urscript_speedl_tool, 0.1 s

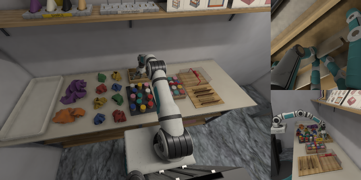R 58 817 792, -2 100 9, -14 -9 99, 7, tips 0 -10 146, 89 -29 145, 8 10 148, -8 10 148, -89 -29 145. Base. Camera 853, 0 81 59, 100 0 0

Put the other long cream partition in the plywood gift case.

speedl(in_tool([0.000, 0.000, 0.000, 0.00, 0.00, 0.00]), a=5)
rq_move(228)
set_thumb([0.000, -0.011, 0.005])
set_index([0.056, -0.020, -0.036])
set_middle([0.000, 0.000, 0.000])
set_ring([0.000, 0.000, 0.000])
set_little([-0.081, -0.026, -0.051])
set_base([0.000, 0.000, 0.00])
